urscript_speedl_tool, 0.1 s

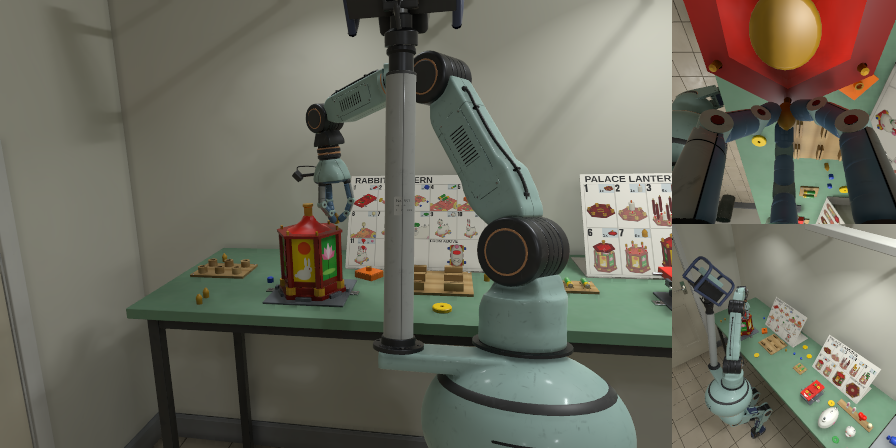R -10 268 1299, 7 99 -7, 67 1 74, 9, tips 0 -11 145, 13 7 146, -10 6 145. Base. Camera 1274, -1 21 98, 100 4 0

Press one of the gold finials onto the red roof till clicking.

speedl(in_tool([0.002, 0.002, 0.022, 0.00, 0.00, 0.00]), a=5)
rq_move(223)
set_thumb([0.000, 0.000, 0.000])
set_index([0.000, 0.000, 0.000])
set_middle([0.000, 0.000, 0.000])
set_base([0.000, 0.000, 0.00])
